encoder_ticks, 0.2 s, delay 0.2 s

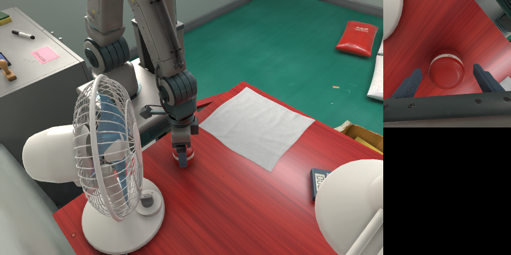R joints -93 19 -8 129 5 32 125, 86 377 52, 0 1 -100, -68 -73 -1, 92. Torso joints 396. Camera 381 737 642, -46 -50 -73, -72 70 -3
987,2265,1957,3518,2102,2407,3467,92,396

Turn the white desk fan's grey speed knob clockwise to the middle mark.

912,2257,1919,3465,1988,2532,3540,92,396
